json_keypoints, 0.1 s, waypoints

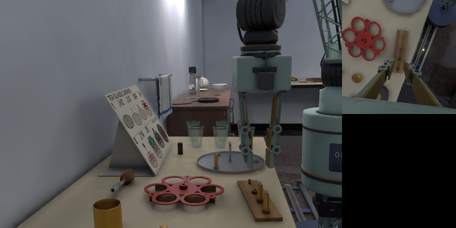R 751 -365 124, -2 -1 -100, -19 98 0, 36. Camera 1535 -396 358, -96 -22 -16, -22 97 -4
{"arm": {"points": [753.1, -364.2, 243.8, 756.6, -392.5, 123.9, 745.7, -337.6, 123.7]}}

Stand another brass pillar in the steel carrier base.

{"arm": {"points": [754.8, -363.7, 231.6, 759.8, -391.4, 111.6, 749.3, -336.4, 111.5]}}
